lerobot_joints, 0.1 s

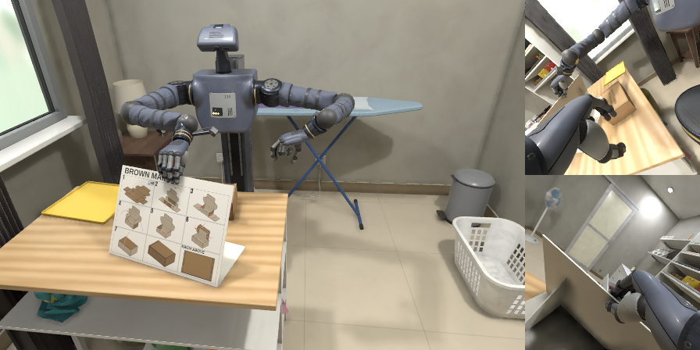R joints 90 16 -89 82 25 -69 79, 725 -10 252, 50 -1 -87, 87 -1 50, 0, tips 16 45 123, 20 58 126, 4 57 124, -12 53 121, -27 55 109. L joints 62 78 -58 100 134 -75 -69, 444 307 202, 2 -26 -97, -8 96 -26, 51, tips 15 -14 124, 23 -79 125, 6 -80 125, -10 -41 66, -22 -39 60. Torso joints 620. Base. Camera 1597 385 745, -87 -13 -47, -12 99 -3
{"right_j1.pos": 90.1, "right_j2.pos": 16.2, "right_j3.pos": -88.8, "right_j4.pos": 82.2, "right_j5.pos": 25.0, "right_j6.pos": -69.2, "right_j7.pos": 79.4, "right_grip.pos": 0, "right_thumb_x.pos": 15.9, "right_thumb_y.pos": 45.1, "right_thumb_z.pos": 122.7, "right_index_x.pos": 19.6, "right_index_y.pos": 58.4, "right_index_z.pos": 125.6, "right_middle_x.pos": 4.1, "right_middle_y.pos": 56.8, "right_middle_z.pos": 123.9, "right_ring_x.pos": -11.8, "right_ring_y.pos": 53.4, "right_ring_z.pos": 120.9, "right_little_x.pos": -27.3, "right_little_y.pos": 55.4, "right_little_z.pos": 108.6, "left_j1.pos": 62.5, "left_j2.pos": 78.2, "left_j3.pos": -57.6, "left_j4.pos": 99.8, "left_j5.pos": 133.5, "left_j6.pos": -74.9, "left_j7.pos": -69.2, "left_grip.pos": 53, "left_thumb_x.pos": 15.0, "left_thumb_y.pos": -14.1, "left_thumb_z.pos": 124.4, "left_index_x.pos": 23.5, "left_index_y.pos": -79.4, "left_index_z.pos": 125.3, "left_middle_x.pos": 6.0, "left_middle_y.pos": -79.9, "left_middle_z.pos": 125.3, "left_ring_x.pos": -9.9, "left_ring_y.pos": -40.5, "left_ring_z.pos": 65.7, "left_little_x.pos": -21.6, "left_little_y.pos": -39.2, "left_little_z.pos": 59.8, "t1.pos": 620.5, "forward.pos": 0.0, "left.pos": 0.0, "turn_left.pos": 0.0}

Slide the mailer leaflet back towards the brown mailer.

{"right_j1.pos": 89.7, "right_j2.pos": 12.1, "right_j3.pos": -88.3, "right_j4.pos": 80.2, "right_j5.pos": 24.3, "right_j6.pos": -71.0, "right_j7.pos": 79.9, "right_grip.pos": 0, "right_thumb_x.pos": 17.6, "right_thumb_y.pos": 65.6, "right_thumb_z.pos": 112.8, "right_index_x.pos": 19.7, "right_index_y.pos": 40.9, "right_index_z.pos": 118.6, "right_middle_x.pos": 4.1, "right_middle_y.pos": 55.5, "right_middle_z.pos": 123.5, "right_ring_x.pos": -11.7, "right_ring_y.pos": 53.6, "right_ring_z.pos": 120.6, "right_little_x.pos": -27.4, "right_little_y.pos": 55.5, "right_little_z.pos": 108.5, "left_j1.pos": 62.5, "left_j2.pos": 78.2, "left_j3.pos": -57.6, "left_j4.pos": 99.8, "left_j5.pos": 133.6, "left_j6.pos": -74.9, "left_j7.pos": -69.3, "left_grip.pos": 53, "left_thumb_x.pos": 15.0, "left_thumb_y.pos": -13.9, "left_thumb_z.pos": 124.4, "left_index_x.pos": 24.2, "left_index_y.pos": -79.5, "left_index_z.pos": 125.2, "left_middle_x.pos": 6.0, "left_middle_y.pos": -80.0, "left_middle_z.pos": 125.3, "left_ring_x.pos": -10.0, "left_ring_y.pos": -40.6, "left_ring_z.pos": 65.6, "left_little_x.pos": -21.0, "left_little_y.pos": -39.1, "left_little_z.pos": 59.7, "t1.pos": 620.6, "forward.pos": 0.0, "left.pos": 0.0, "turn_left.pos": 0.0}
